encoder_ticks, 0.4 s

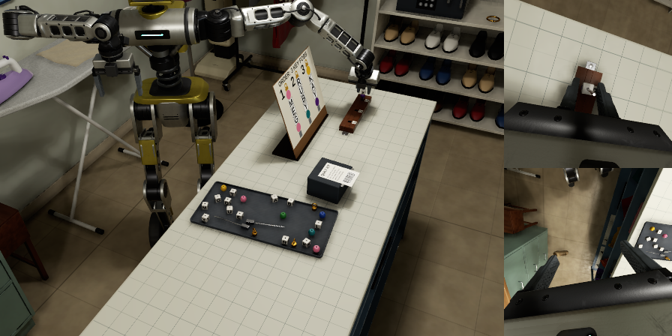R joints 118 29 -95 110 -64 90 -100, 357 -68 332, 0 0 -100, 0 100 0, 110. L joints 77 109 -129 53 -83 59 107, -53 776 70, -44 16 -88, 36 93 0, 30. Torso joints 472. Base. Camera 1669 393 1113, -77 -4 -64, -2 100 -4
3388,2378,973,3299,1318,3076,911,110,2928,3284,581,2652,1100,2720,3271,30,472,0,0,2048

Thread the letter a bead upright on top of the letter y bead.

3387,2377,972,3298,1318,3076,911,110,2866,3288,698,2716,1055,2770,3336,30,472,0,0,2048
